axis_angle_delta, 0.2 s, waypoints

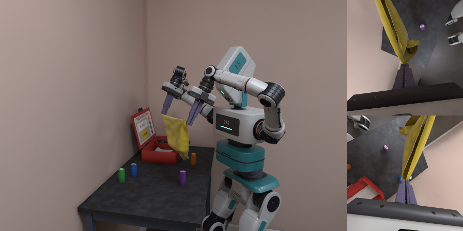R 428 -228 408, 42 6 -90, 89 17 43, 2. L 439 78 408, 42 -9 -90, -87 24 -43, 4. Base. Camera 1053 1092 669, -45 -87 -19, -89 46 0

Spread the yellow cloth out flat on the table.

right position: 0.0 -0.2 0.0; rotation: -0.83 0.11 -0.54 0.4; gripper: 0.5
left position: 0.0 0.3 0.0; rotation: 0.85 0.10 0.52 0.3; gripper: 0.6
base: 0.0 0.0 0.0
